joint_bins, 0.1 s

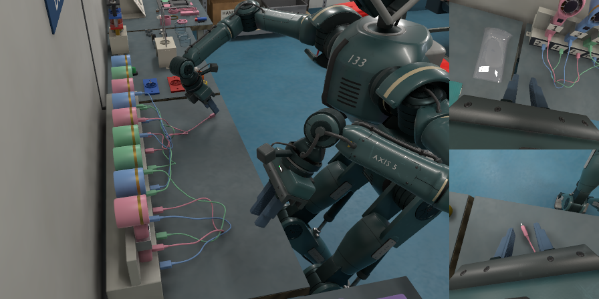R joints 90 56 -110 88 95 -101 -172, 390 -386 44, -47 -21 -86, -40 92 0, 40. L joints 75 84 -60 126 77 -80 42, 436 351 220, 52 0 -86, 0 -100 0, 23. Torso joints 314. Base. Camera 627 926 791, -17 -80 -57, -98 22 -1

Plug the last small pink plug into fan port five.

128 128 128 128 128 128 128 95 128 128 128 128 128 128 128 54 128 128 128 128
